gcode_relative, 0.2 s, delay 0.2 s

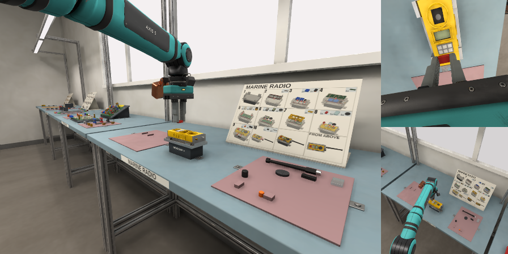R 672 272 126, 0 -1 -100, -100 -8 0, 21. Camera 277 -254 216, 64 75 -18, 76 -65 -1

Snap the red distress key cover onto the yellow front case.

G91 G1 X-0.5 Y1.0 Z-1.4 A0.0 B0.0 C0.0 S9.7
